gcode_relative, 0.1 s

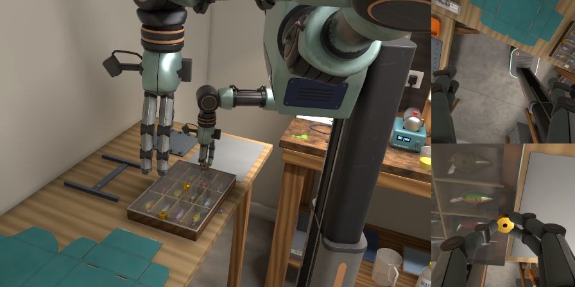R 258 -302 55, -2 -1 -100, -20 -98 1, 13, tips 0 -15 145, 12 15 145, -12 15 146. L 313 326 461, 0 0 -100, 0 -100 0, 126, tips 0 75 145, 12 -74 147, -12 -74 147. Base. Camera 230 903 763, 0 -89 -46, -100 -3 7

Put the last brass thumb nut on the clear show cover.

T1 G91 G1 X0.5 Y-0.9 Z-0.1 A0.4 B-0.1 C-12.1 S0.3
